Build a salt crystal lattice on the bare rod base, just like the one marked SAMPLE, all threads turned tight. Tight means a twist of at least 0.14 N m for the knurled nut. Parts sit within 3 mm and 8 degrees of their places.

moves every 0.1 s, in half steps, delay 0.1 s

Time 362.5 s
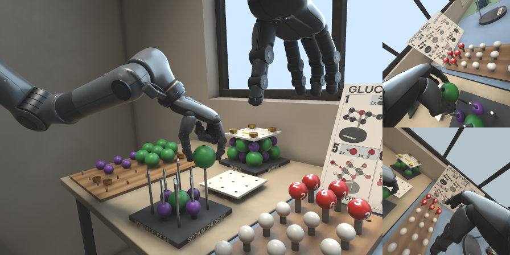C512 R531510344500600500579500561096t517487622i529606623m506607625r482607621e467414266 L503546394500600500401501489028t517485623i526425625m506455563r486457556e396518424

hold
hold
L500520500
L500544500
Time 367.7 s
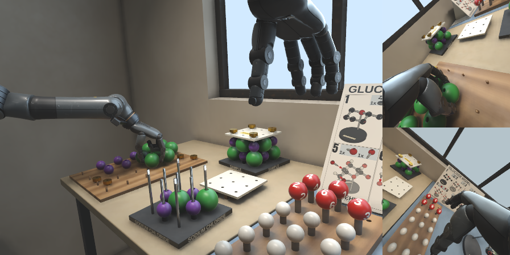C512 R531510344500600500579501561096t517487622i529606623m506607625r482607621e467414266 L458572476500600500401500483030t516487624i526426625m506456574r487460566e351511445

L500482500t502481497i499516496m500500497r500500497
L502464496m500500497r500500497
L510448475t503483498m500500497
L520442452500502500500m500500497r500500497
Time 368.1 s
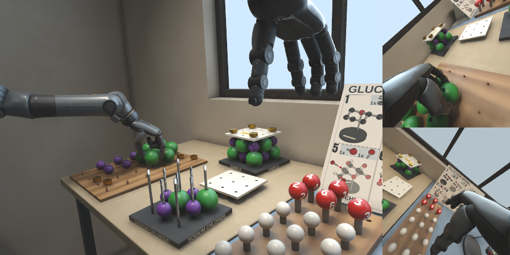C512 R531510344500600500579501561096t517487622i529606623m506607625r482607621e467414266 L458568476500600500401500483027t515485623i526426625m506456570r487460562e350510445

L528448431
L535460415500502500500m500500497r500499497
L538466408500502500500
L538466408500504500500m500500497r500499498e532512493
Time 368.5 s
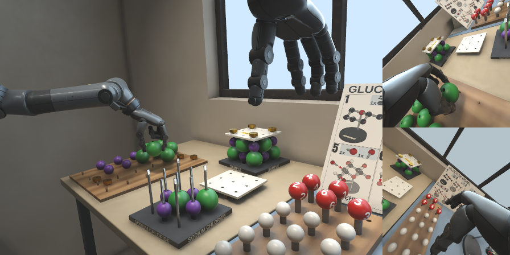C512 R531510344500600500579501561096t517487622i529606623m506607625r482607621e467414266 L464558463500600500401500484027t515485623i526426625m506456567r487459559e352511445

L538466406
L536466408
L538466406500504502500t504482498m500499499r500499499
L538466408
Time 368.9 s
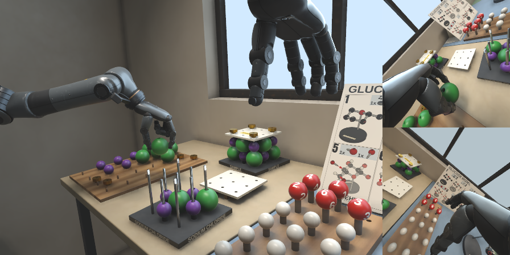C512 R531510344500600499579501561096t517487622i529606623m506607625r482607621e467414266 L472550443500600500401500486027t515485623i526426625m506456564r487458557e359515442

L538464408
L536466408498502500500
L534466411
L533472421500504498500
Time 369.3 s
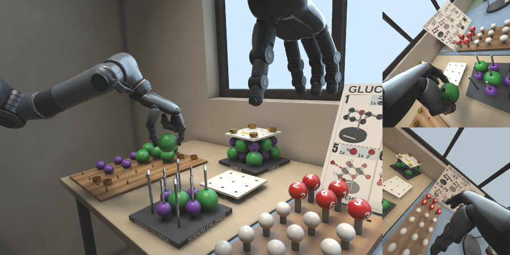C512 R531510344500600499579501561096t517487622i529606623m506607625r482607621e467414266 L480543423499600500401499488028t516485624i526426625m506455563r486458556e371517439

L525490442
L513510467
L505512486
hold
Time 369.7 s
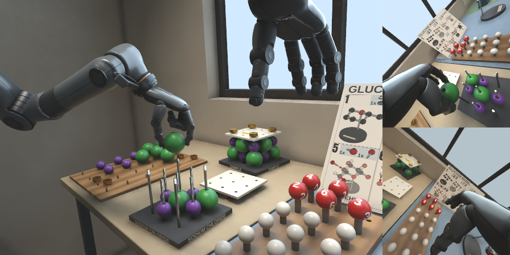C512 R531510344500600500579501561096t517487622i529606623m506607625r482607621e467414266 L486541410500600500401500489028t516485624i526426625m506455563r486458556e379519435

hold
hold
hold
L500504502
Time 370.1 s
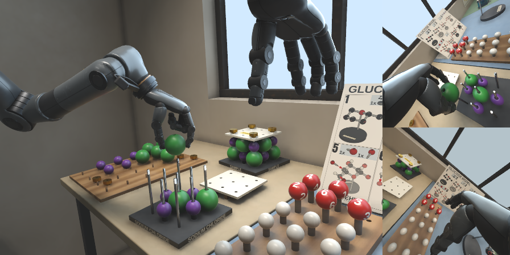C512 R531510344500600500579501561096t517487622i529606623m506607625r482607621e467414266 L486541410500600500401500489028t516485624i526426625m506455563r486458556e379519434

L502508504
L502510504
L500510502
L500512500
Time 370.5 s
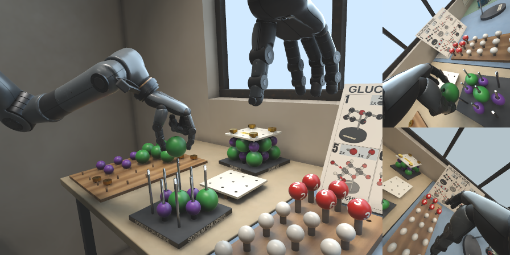C512 R531510344500600500579501561096t517487622i529606623m506607625r482607621e467414266 L486543410500600500401500489028t516485624i526426625m506455563r486458556e379519434

L500512500
L500512500
L500510500
hold
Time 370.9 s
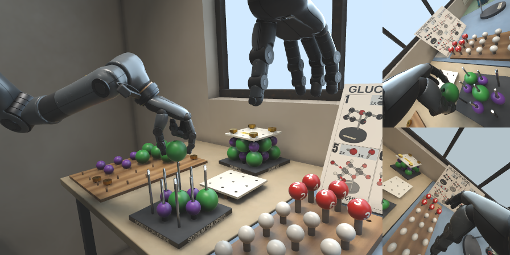C512 R531510344500600500579500561096t517487622i529606623m506607625r482607621e467414266 L486546410500600500401500489028t516485624i526426625m506455563r486458556e378520434

hold
L500500500
hold
L500502500500498502500
L498516500
L500534500500500500500
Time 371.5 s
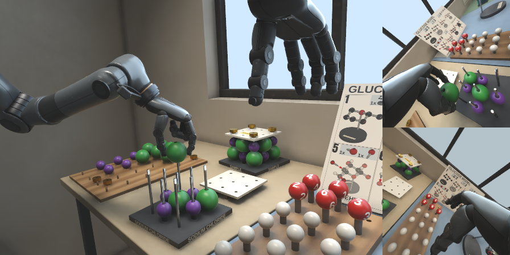C512 R531510344500600500579501561096t517487622i529606623m506607625r482607621e467414266 L486546410500600500401500489028t516485624i526426625m506455563r486458556e379520433

L500552500
L498562500
L498568500
L498568500t503487498i499512498e489508493
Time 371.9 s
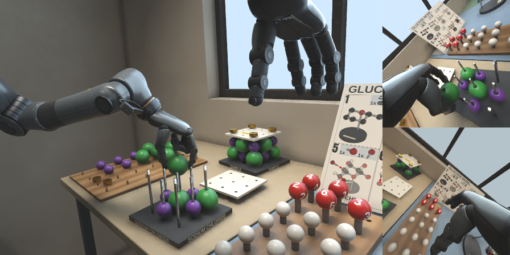C512 R531510344500600500579501561096t517487622i529606623m506607625r482607621e467414266 L486556410499600500401499489028t516485624i526426625m506455563r486458556e376522432

L498556500t501496500i500504500
L498540500t500501500i500499500
L500522500t500502500
Lt500502500i500499500
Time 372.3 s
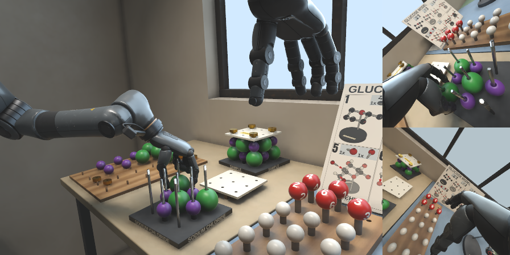C512 R531510344500600500579501561096t517487622i529606623m506607625r482607621e467414266 L486568410499600500401499489029t516486624i526424625m506455563r486458556e375523430

Lt500502500i500499500
Lt500505500i501495500m500500502r500501502
Lt500503500i500494500m500501505r500501505
Li500496500m500500506r500501505
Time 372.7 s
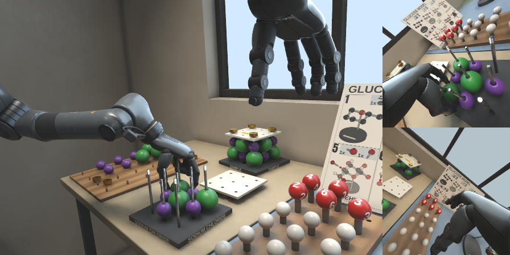C512 R531510344500600500579500561096t517487622i529606623m506607625r482607621e467414266 L486569410500600500401500489033t516489624i526422625m506455564r486458556e375523429

L498496500m500500506r500501505
L498484504t501499500m500500506r500501505
L497472514m500501505r500501505
L492472543
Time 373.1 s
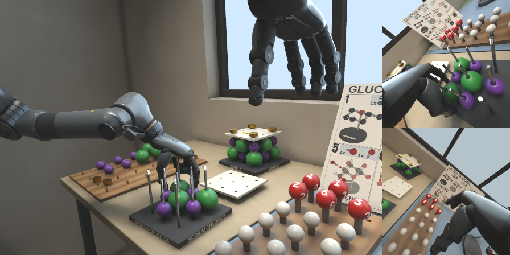C512 R531510344500600500579501561096t517487622i529606623m506607625r482607621e467414266 L486568411500600500401499489037t516490624i527418625m506456571r487459563e375523430

L486480573500498500500
L482488594m500500501
L479492602500498500500
L479492602
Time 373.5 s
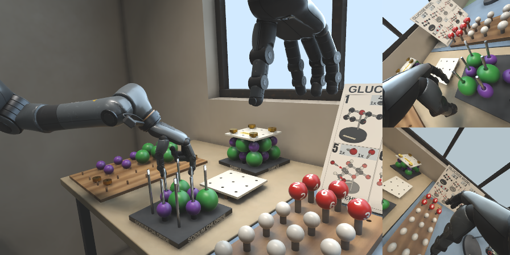C512 R531510344500600500579501561096t517487622i529606623m506607625r482607621e467414266 L483563424500600500401500488036t517489624i527418625m506456574r487460566e371520436

L481492602500498500500
L481492600
L481494602500498500500
L481494604
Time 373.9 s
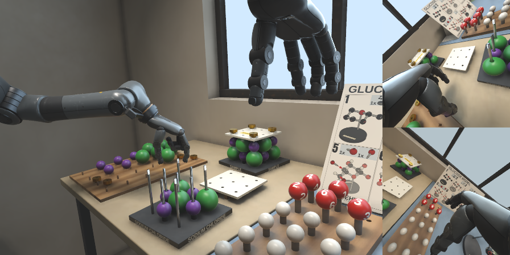C512 R531510344500600500579500561096t517487622i529606623m506607625r482607621e467414266 L479562446500600500401500487036t517489624i527418625m506456575r487460566e365514443

L481494602500498500500
L479492600500496500500
L479492600
L481494598
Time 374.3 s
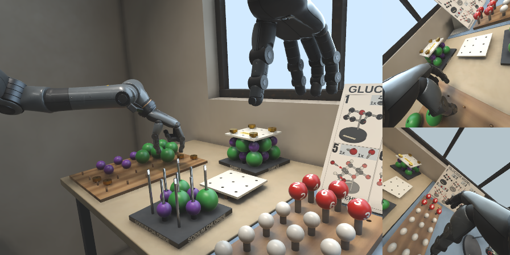C512 R531510344500600500579500561096t517487622i529606623m506607625r482607621e467414266 L475561468500600500401499485036t517489624i527418625m506456575r487460566e363508449

L484496590502498498500e504472520
L488508563
L493520533
L497516512
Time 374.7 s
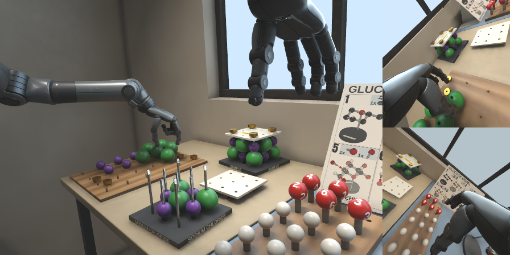C512 R531510344500600500579500561096t517487622i529606623m506607625r482607621e467414266 L471560486500600500401500484036t517489624i527418625m506456575r487460566e364503453

hold
hold
hold
hold
hold
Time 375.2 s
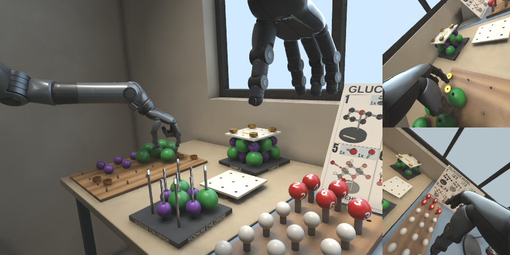C512 R531510344500600500579500561096t517487622i529606623m506607625r482607621e467414266 L471562488500600500401500484036t517489624i527418625m506456575r487460566e364503452

hold
L500502498
hold
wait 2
L498518498
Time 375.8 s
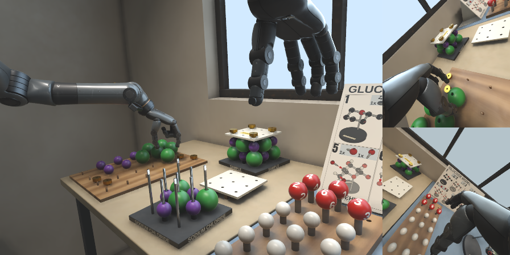C512 R531510344500600500579501561096t517487622i529606623m506607625r482607621e467414266 L471563488500600500401500484036t517489624i527418625m506456575r487460566e364503452

L498536496t500499500i500502500
L500544498498500502500t500497500i500505500
L500538500
L500522500t500497500i500505500
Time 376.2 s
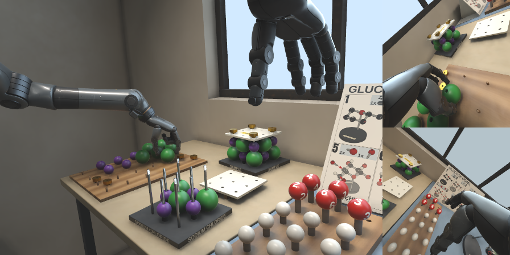C512 R531510344500600500579500561096t517487622i529606623m506607625r482607621e467414266 L470570487499600500401499484033t517488624i526421625m506456575r487460566e366505451

Lt500497500i500506500
L500500500t500497500
Lt500498499i500503499
Lt500491499i499508498m500500498r500500498
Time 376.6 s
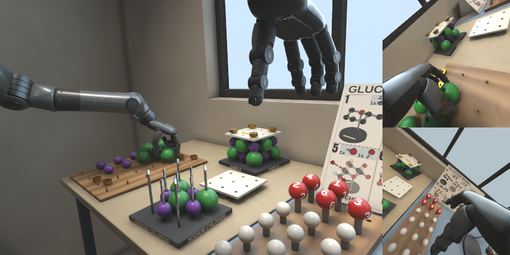C512 R531510344500600500579500561096t517487622i529606623m506607625r482607621e467414266 L471572487499600500401499484030t517487624i526425625m506456575r487460566e367506450

Lt501485498i499514497m500500497r500500497
L500496500t501484498i499514497m500500497
L500480500t503483498i499516497m500500497r500500497
L500458496t503483498m500500497r500500497
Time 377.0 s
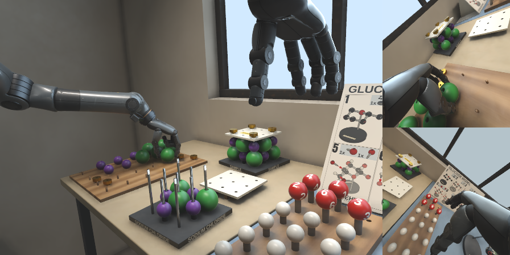C512 R531510344500600500579501561096t517487622i529606623m506607625r482607621e467414266 L471571487499600500401499484027t515485623i526426625m506456572r487460564e367506450

L502434482m500500497
L505422461m500500497r500500497
L510432433
L514454406m500500497r500499497
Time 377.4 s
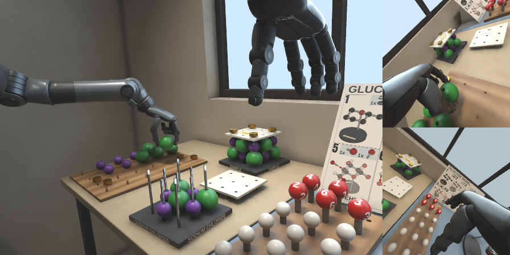C512 R531510344500600499579501561096t517487622i529606623m506607625r482607621e467414266 L471557482500600500401500484027t516485624i526426625m506456568r487460560e363503452

L515470394500502500500
L515476392m500500497r500499498
L515478392
L515478392498502500500
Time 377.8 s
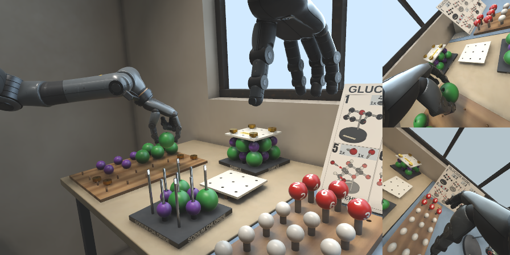C512 R531510344500600500579501561096t517487622i529606623m506607625r482607621e467414266 L475551459500600501401500485027t516485624i526426625m506456565r487459557e361506450

L515476392t504484498m500499499r500498499
L517476392500502500500
L516476390
L515478392500502500500
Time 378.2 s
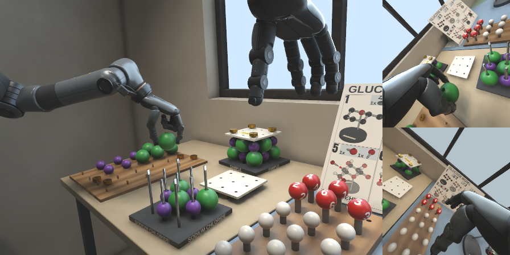C512 R531510344500600499579501561096t517487622i529606623m506607625r482607621e467414266 L478546436500600500401500486028t517485624i526426625m506455564r486457556e365511446

L515478392
L515478392500504500500e548512478
L516476390
L514476390
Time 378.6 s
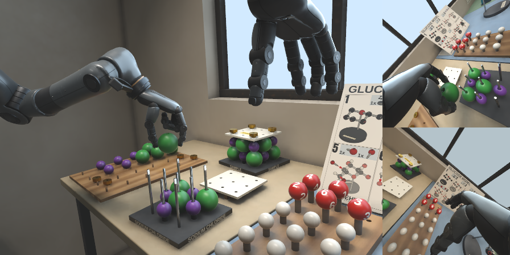C512 R531510344500600499579501561096t517487622i529606623m506607625r482607621e467414266 L481541413501600501401501487028t517485624i526426625m506455564r486457556e373515441

L515476392
L515480394500502500500
L515488396
L512500407
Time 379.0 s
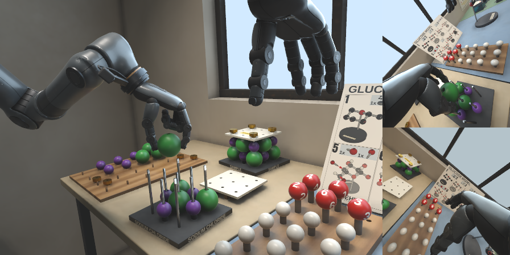C512 R531510344500600499579501561096t517487622i529606623m506607625r482607621e467414266 L485537390501600501401501488028t517485624i526426625m506455564r486457556e386518433

L507518439498502500500
L504532472
L499526494
L498510500500500500500
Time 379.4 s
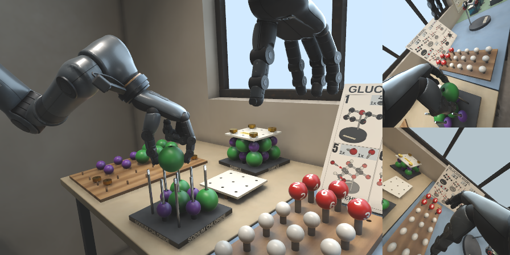C512 R531510344500600500579501561096t517487622i529606623m506607625r482607621e467414266 L486541378500600500401500489028t517485624i526426625m506455564r486457556e392519426

hold
hold
hold
L502502502
